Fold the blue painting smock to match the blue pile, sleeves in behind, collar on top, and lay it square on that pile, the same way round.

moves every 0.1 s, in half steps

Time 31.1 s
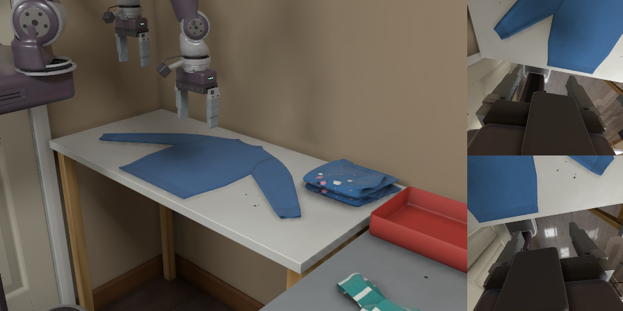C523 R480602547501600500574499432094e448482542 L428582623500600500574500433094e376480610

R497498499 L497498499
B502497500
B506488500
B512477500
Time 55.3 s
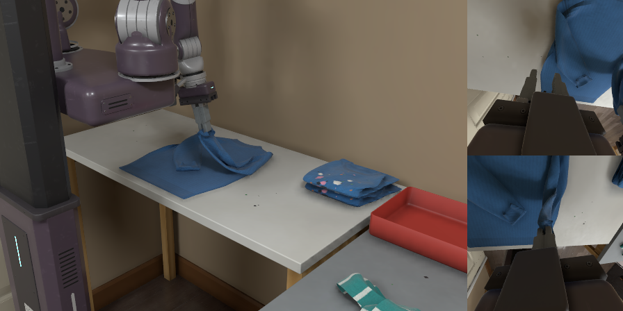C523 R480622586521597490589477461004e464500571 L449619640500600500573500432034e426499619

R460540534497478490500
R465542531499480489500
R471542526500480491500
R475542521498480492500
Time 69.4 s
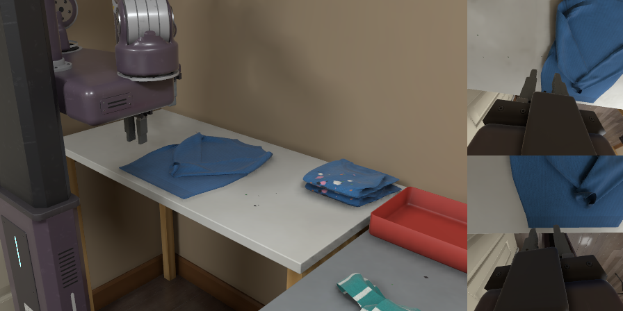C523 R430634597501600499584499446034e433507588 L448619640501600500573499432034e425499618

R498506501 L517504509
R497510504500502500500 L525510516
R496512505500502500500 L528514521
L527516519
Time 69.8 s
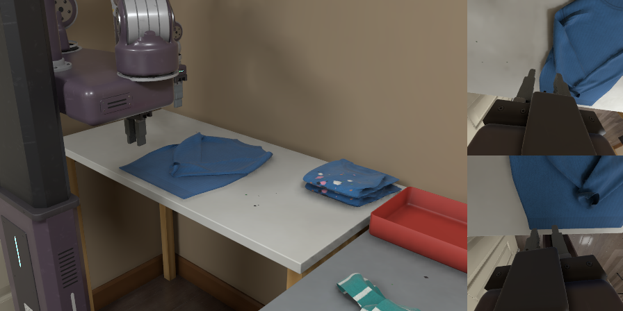C523 R429636598501600499584498445028e432510588 L453621644500600499573499432040e428503621

L518508511
hold
L501498497
hold
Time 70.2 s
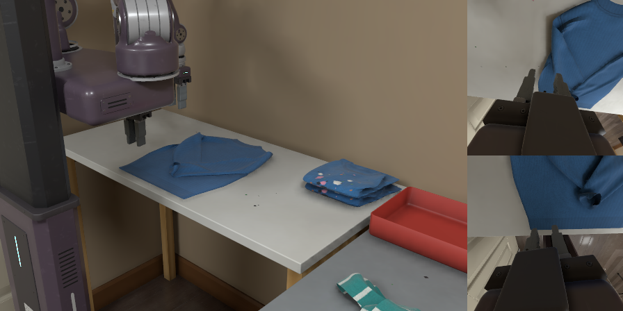C523 R429636599501600499583499445028e432510588 L455623646500600499573499432040e429505621

hold
hold
hold
hold
R502500495 L502496495
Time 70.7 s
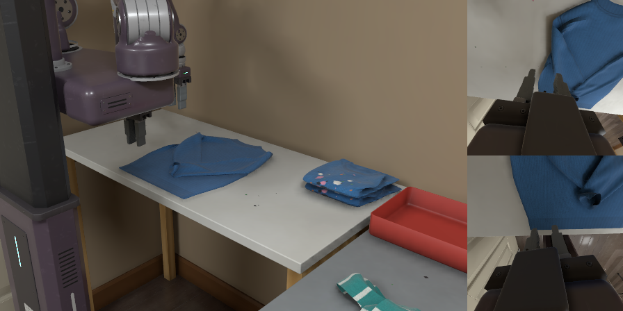C523 R429636599501600499583499445028e432510588 L455623646501600500573499432040e429505622

hold
L501498497
hold
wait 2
B500501499
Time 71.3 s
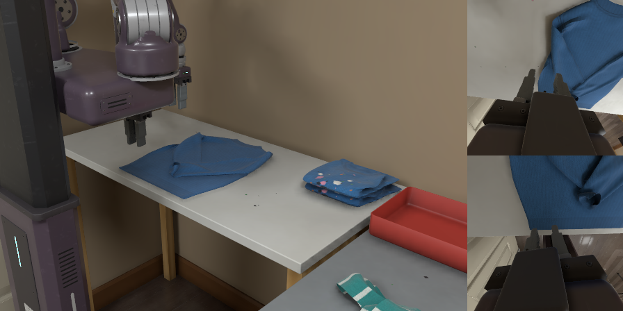C523 R429636598501600499584499445028e432510588 L456623646501600500573499432040e429505621

L499498498501498502500 B500501497
L497498499 B499502495
L497498499500498500500 B499503494
L495498498500496500500 B499504493
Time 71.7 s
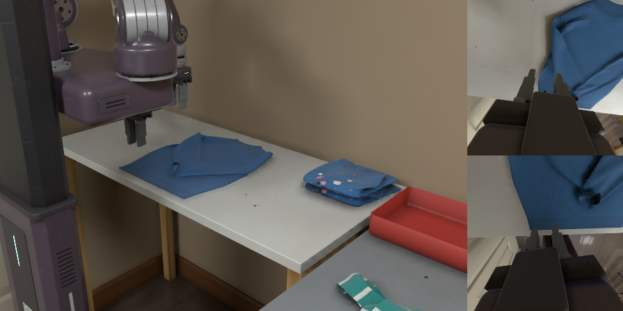C523 R430636598501600499583499444028e432510588 L456623646500600500573500432040e430505622

L493498499500496500500 B498504491
L493498499502496499500 B498505489
L493498499502496499500 B498506488
L491498500500494500500 B498506487
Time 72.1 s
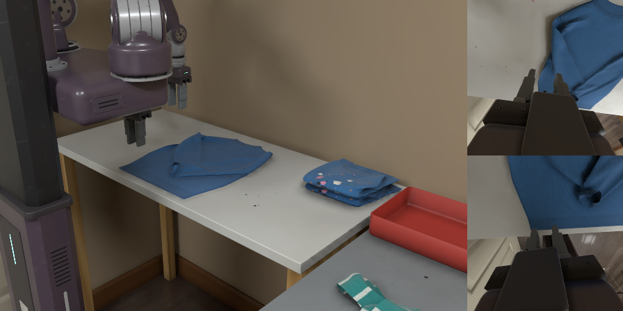C523 R429636599501600499581499442028e431510589 L456623645500600500573500432040e429505622

L489498501500494500500 B498506486
L491498500500494500500 B498507485
R501498497 L491498500500494500500 B497508484
L488498502500492500500 B497509482
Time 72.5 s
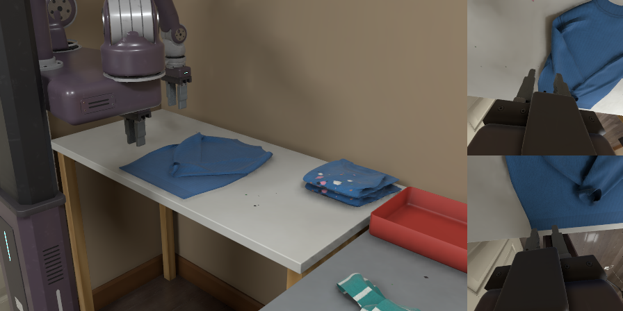C523 R429636599501600499578499438028e431510589 L455623646500600500573500432040e429504623

L488498502500492500500 B497509481
L488498502500492500500 B497509480
L488498502500492500500 B497510480
L487498501501492502500 B497510479
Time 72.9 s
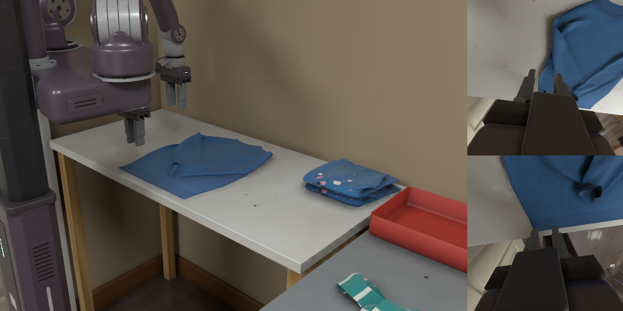C523 R429636600501600499574499433028e430510590 L455623646501600500574499432040e429504625

L485498502501492502500 B497510478
L485498502500490500500 B497511477
L486498503500490500500 B496511476
L484498504500490500500 B496511476
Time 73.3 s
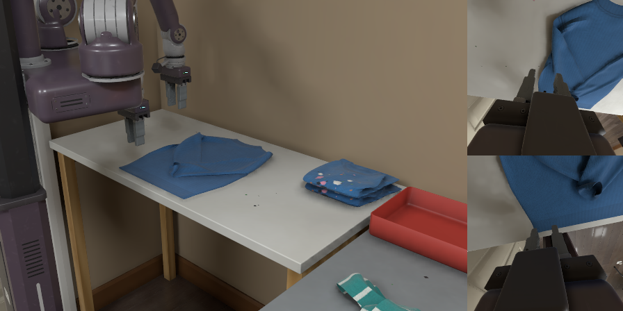C523 R429636601501600499569499428028e429510590 L455623646500600500574500432040e429503627

L483498503500490500500 B496511476
L485498502500490500500 B496512476
L485498502500490500500 B496512476
L484498504502490499500 B497512476
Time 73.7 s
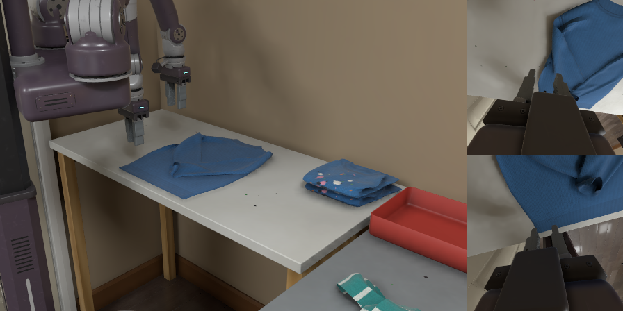C523 R428636601501600499564499423028e428510591 L455623646500600499574499433040e429503629

L484498504502490499500 B497511476
L485498502501490502500 B496511475
L485498502501490502500 B496511475
L485498502500492500500 B496512476
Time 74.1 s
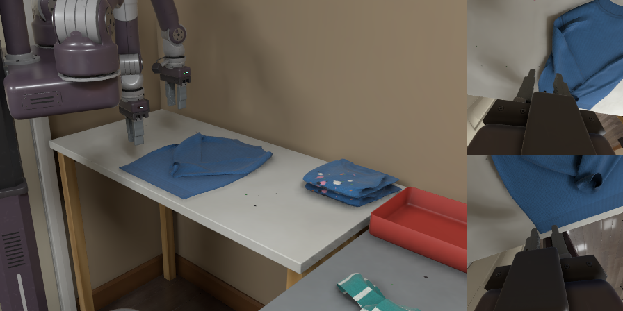C523 R429636602501600499558499419028e427510592 L455623646500600500574500433040e430502630

L483498503500492500500 B497511477
L483498503500490500500 B497511477
L486498503500490500500 B496511478
L488498502500492500500 B496510479
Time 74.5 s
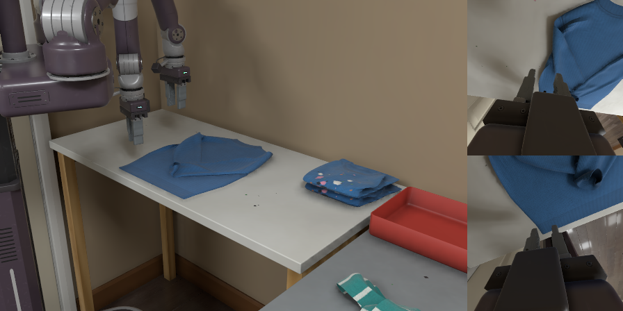C523 R429636603501600499553499415028e426510593 L455623646500600500574500433040e430501632

L485498502500492500500 B497509479
L487498501500492500500 B497509480
L489498501500492500500 B497509481
L488498502500492500500 B497509482
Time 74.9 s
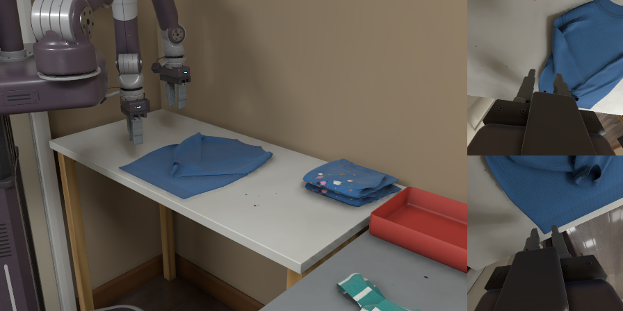C523 R429636603501600499547499412028e426510593 L455623646500600499574499433040e430501634

L488498502503494501500 B498508483
L489498501503494501500 B498508484
L490498499500494500500 B498507485
L491498500500494500500 B497506487
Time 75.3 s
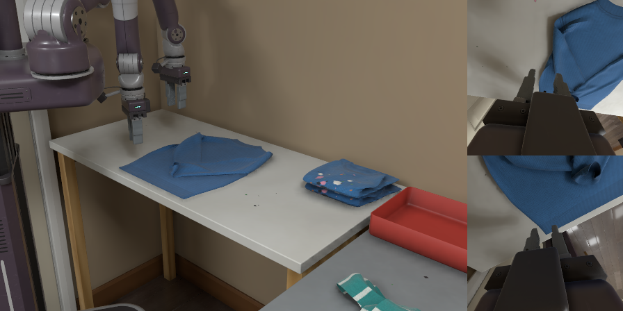C523 R429636604501600499543499410028e426510594 L455623646500600500574500433040e431500635

L491498500500496500500 B498505488
L490498499500496500500 B498505489
L493498499500496500500 B499505491
L496498500500496500500 B499504492
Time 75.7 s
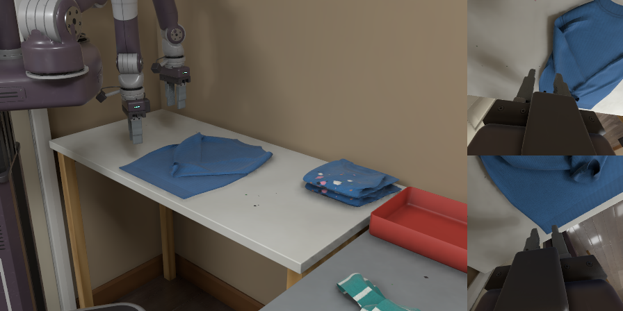C523 R429636604501600499539499408028e425510595 L455623646500600500574500433040e431500636

L496498500 B499503494
B499502495
L496498497 B499502497
L496498497500498500500 B500501498
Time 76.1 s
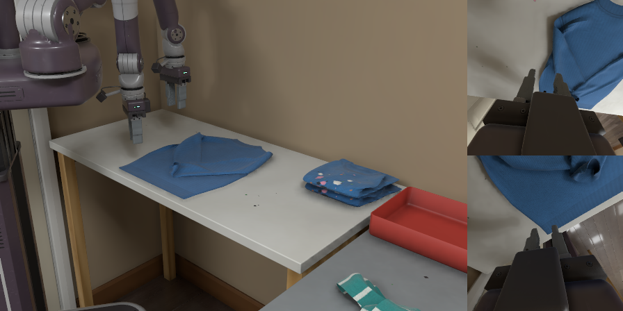C523 R429636605501600499538499407028e425510595 L455623646500600500574500432040e432500636

hold
hold
hold
hold
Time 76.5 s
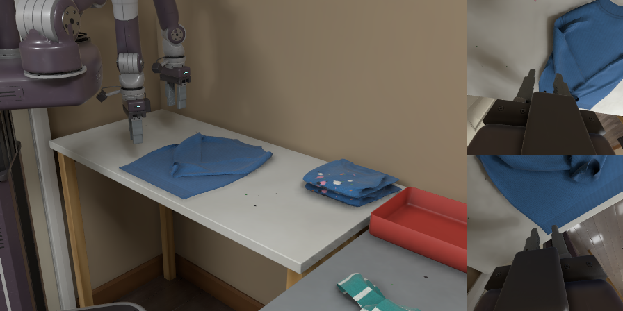C523 R429636605501600499538499407028e425510595 L455623646500600500574500433040e432500636

hold
hold
R500500500
R500500504502498499500
R501500511504496500500
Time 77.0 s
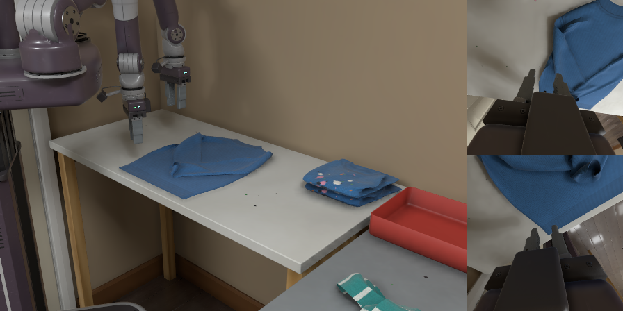C523 R429636605501600499538499408028e425510595 L455623646500600500574500433040e432500636

R502500515506494499500
R502502520508494498500
R499502523509494500500
R497502527511492499500
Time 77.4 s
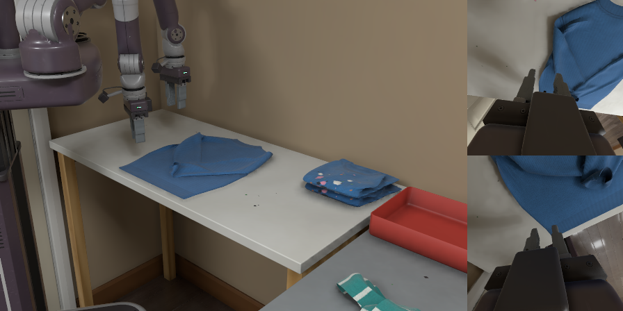C523 R429637610501600505542504410028e425511595 L455623646500600500574500433040e432500636

R494502531512490500500
R491502528511488503500
R486502528512486505500
R483504523508486507500
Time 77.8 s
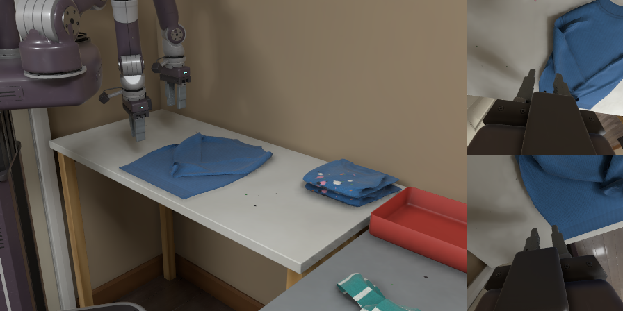C523 R428638616500599512549510414028e424513596 L455623646500600500574500433040e432500636

R479506516507486508500
R475506509505484509500
R477506499502484508500
R477506492501484506500
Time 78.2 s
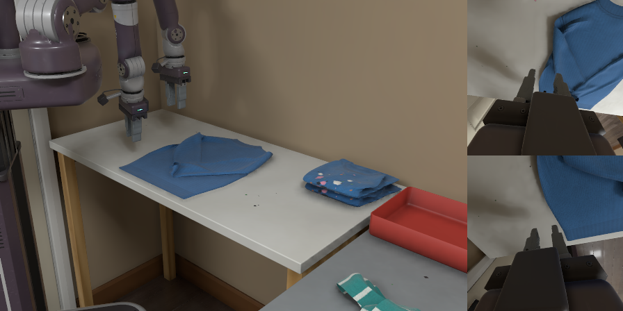C523 R423640619492598516559517421028e424515597 L455623646500600500574500433040e432500636

R480508484497484504500
R485510477495486503500
R492510473492486502500
R496510468492486498500
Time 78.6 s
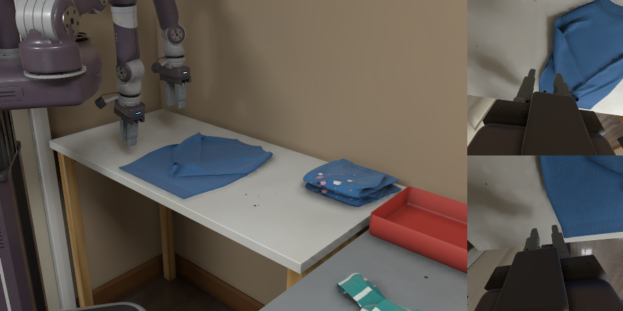C523 R420642616488599512566517427028e424517597 L455623646500600500574500433040e432500636

R502510467492488493500
R506508467491490491500
R509508467491492491500
R511508471492492491500e476524417
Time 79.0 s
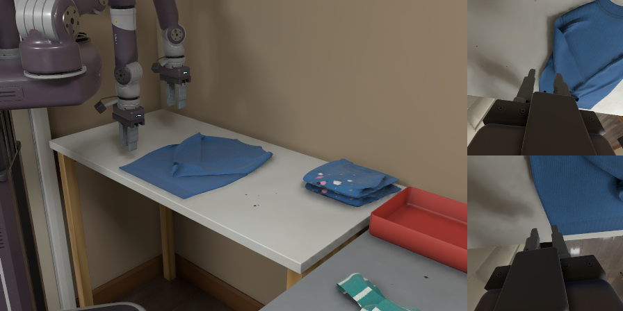C523 R421644610492600505573509432028e423518598 L455623646500600500574500433040e432500636

R511506475495494491500e493508479 Le500500500
R511496471494494490500e493496483
R511498478495494491500e498500497
R506506483
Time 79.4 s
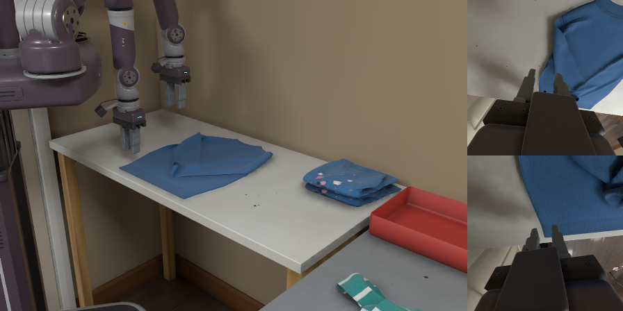C523 R424645606499600501576502435028e422519595 L455623646500600500574500433040e432500636

Re500502500
R499500494499500498500e496504489
Re497502486
Re496502489
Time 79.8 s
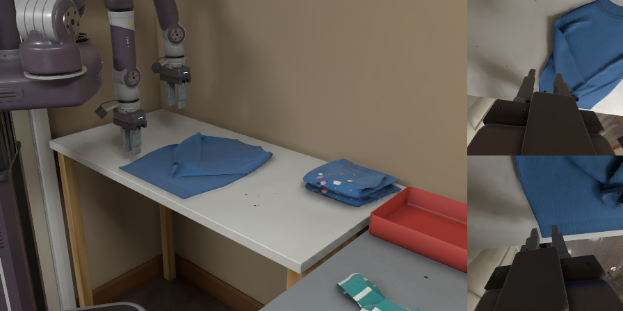C523 R425645605500600500577501436028e422519595 L455623646500600500574500433040e431500636

Re497502490
Re497502490
Re497502490
Re496502489
Re496502489
Re496502489
R499498498e496502489
Re496502489
Re496502489
Re496502489
Re496502489
Re496502489
Re496502489
Re496502489
R499498498500500500500
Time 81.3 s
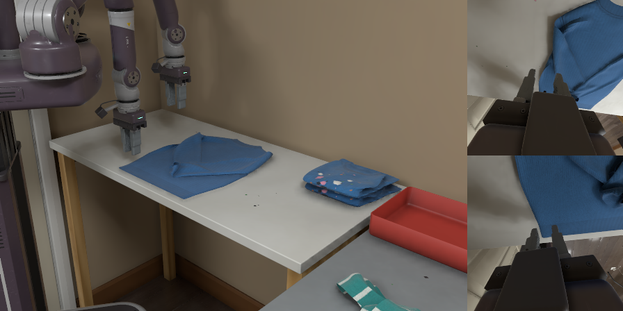C523 R425645605500600500577501436028e422519595 L455623646500600500574500433040e431500636

hold
hold
L503500501
R498500497 L510504506
